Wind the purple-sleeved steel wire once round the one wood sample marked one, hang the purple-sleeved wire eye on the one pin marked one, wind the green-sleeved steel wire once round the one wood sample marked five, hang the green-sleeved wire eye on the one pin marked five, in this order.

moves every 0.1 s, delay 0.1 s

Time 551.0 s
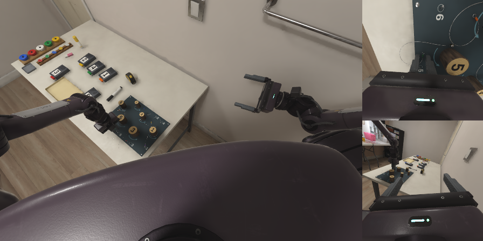C564 R560611337408507539534464587110e625537275 L403689324500600500566500575016e388570270

hold
hold
hold
hold
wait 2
L499492499500496500500
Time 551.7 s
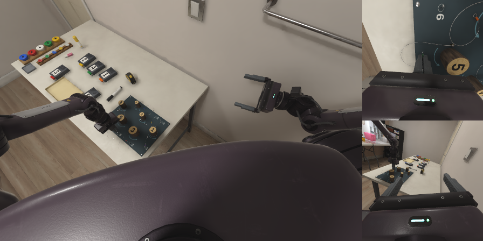C564 R560611337408507539534464587110e625537275 L403689324500600500566500575002e388570270

L499482499500491500500
L501473498500484500500
L505469497500479499500
L512470498500477500500
L519476500500477500500e499494501
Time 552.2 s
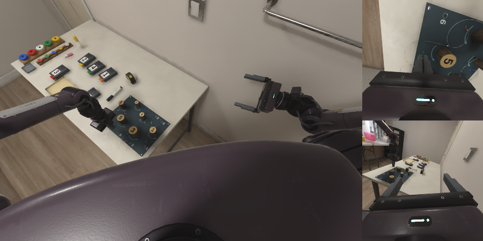C564 R560611337408507539534464587110e625537275 L406676323500600501539499592002e383565265

L525485505500477500500e506499510
L529493510499476500500
L529498513499476500500
L526500517500477500500
L520502522500477500500
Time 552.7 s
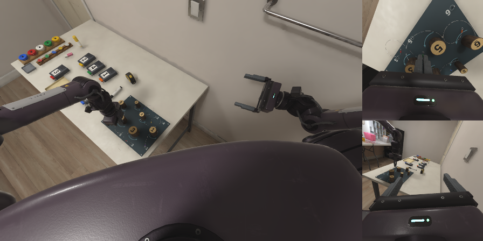C565 R560610337408507539534464587110e625536274 L421671330500600500495500600002e389567272

L513503527500477499500
L504506529501477500500
L496509529501476500500
L488511526501476500500
L481512522501477500500
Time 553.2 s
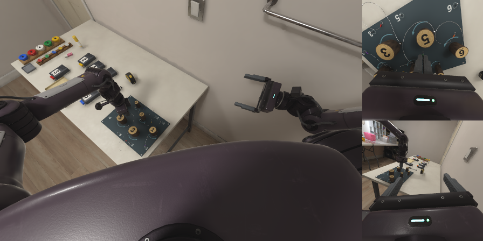C565 R560610337408507539534464587110e625536274 L421676345500600500451500587002e402573282

L476512516500477500500
L472512510500477500500
L470510501501477500500
L470509493501477500500
L471506485500477500500
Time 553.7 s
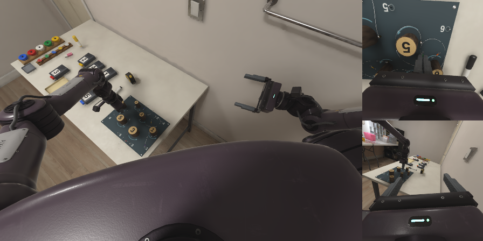C565 R560610337408507539534464587110e625536274 L407682350500600500418500557002e408577284

L475504477500477500500
L483501471500477500500
L491500468500476500500e471501473
L501499468500477500500
L509499468500477500500
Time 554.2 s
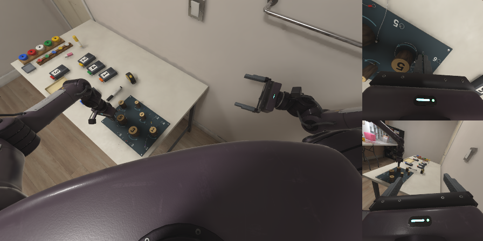C565 R560610337408507539534464587110e625536275 L400684335500600500401500515002e393579270

L513500471500477500500
L515500475500477499500
L513500481500480499500
L509501486500485500500
L505501492500492500500
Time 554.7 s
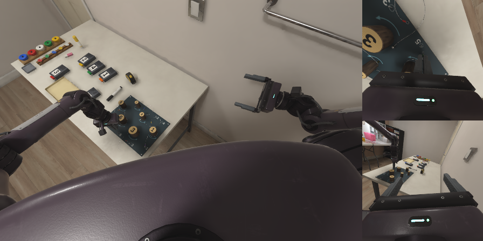C564 R560610337408507539534464587110e625536275 L407684323500600501403500477002e387582259

hold
L499499499
hold
hold
hold
L501501497
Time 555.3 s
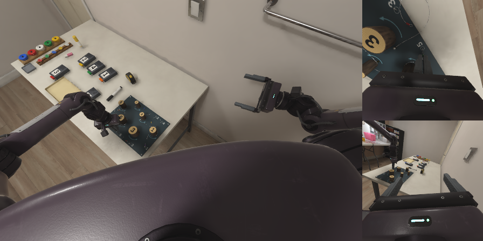C565 R560610337408507539534464587110e625536275 L407684323500600501403500475002e386582259

L503502495
L502504496
L500505498
L500505499
L500505499
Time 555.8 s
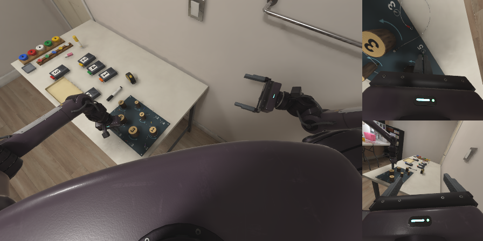C565 R560610337408507539534464587110e625536275 L408686322500600500403500475002e387583258

L500507499
L499507499
L499504499
hold
hold
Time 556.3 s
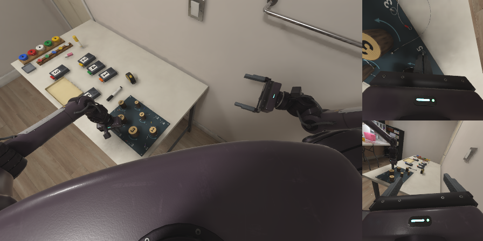C565 R560610337408507539534464587110e625536275 L407689322500600500403500475002e388584259

L500500499500500500520
hold
hold
hold
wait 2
L499492499
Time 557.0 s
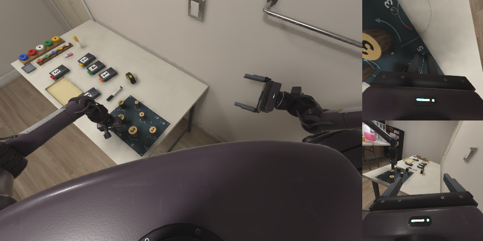C565 R560610337408507539534464587110e625536275 L407689322500600500403500475022e388584259

L499478499
L500466499503502501500
L500462497508507503500e482481484
L501462494511510505500e480479477
L502464489512510506500e482481474
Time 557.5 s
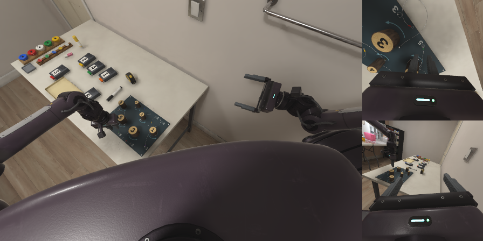C565 R560611337408507539534464587110e625537274 L408672321496599511401498483022e380576251

L505468484511510506500
L507474480510510506500
L508482479508508505500
L507488481506506504500
L505493487504504503500
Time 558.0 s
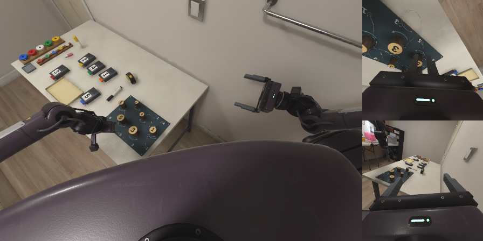C564 R560611337408507539534464587110e625537275 L411659312489595529401489499022e373568237

L502497494502502501500
hold
hold
hold
hold
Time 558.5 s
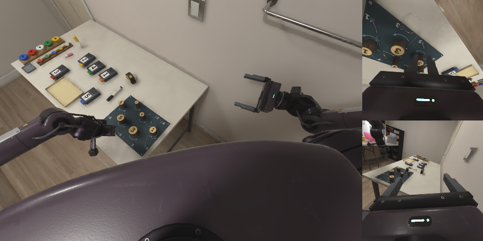C564 R560611338408507539534464587110e625537275 L412659310488594531401488500022e373567235

hold
hold
hold
hold
hold
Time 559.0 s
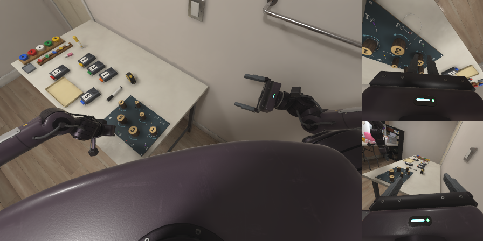C564 R560611337408507539534464587110e625537275 L412659310488594531401488500022e373567235

hold
hold
hold
hold
hold
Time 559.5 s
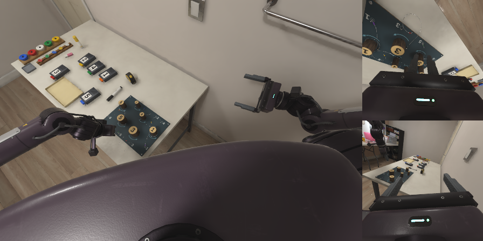C564 R560611337408507539534464587110e625537275 L412659310488594531401488500022e373567235

done
